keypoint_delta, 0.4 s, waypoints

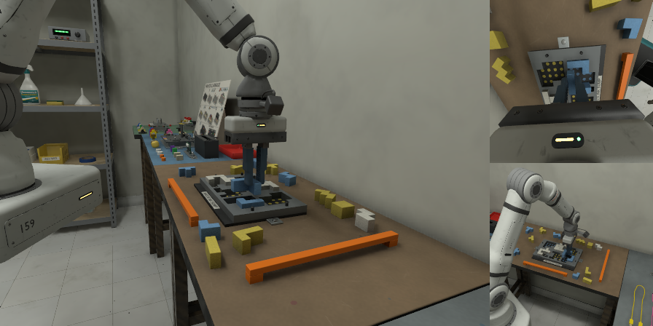R 22 154 544, 1 100 0, -92 0 -38, 14. Camera 221, 0 22 98, 100 -2 0

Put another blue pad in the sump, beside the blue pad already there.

R500503500496499498504499502
